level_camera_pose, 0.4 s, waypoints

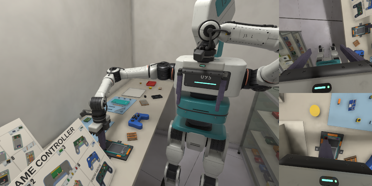R -203 578 649, 0 100 -1, 33 1 95, 0. L 216 263 521, 0 100 0, -91 0 41, 128. Base. Camera 611, 0 38 92, 100 1 0
R449645412500600499533501595000 L554566380500600500409500541128 B500500500

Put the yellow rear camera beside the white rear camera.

R447635418500600499533500595025
